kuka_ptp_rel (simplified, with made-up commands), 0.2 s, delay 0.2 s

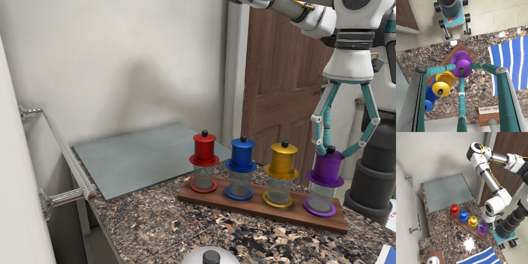R joints 110 23 -102 126 102 -77 50, 414 28 1085, 0 0 -100, 66 75 0, 39, tips 0 -25 200, 24 14 200, -21 12 199. Torso joints 447. Base. Camera 942 273 1310, -55 -76 -35, -81 58 1

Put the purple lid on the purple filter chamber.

PTP_REL {A1 0.34, A2 0.15, A3 0.37, A4 0.10, A5 0.52, A6 -0.26, A7 -0.05}
GRIP(39.7)
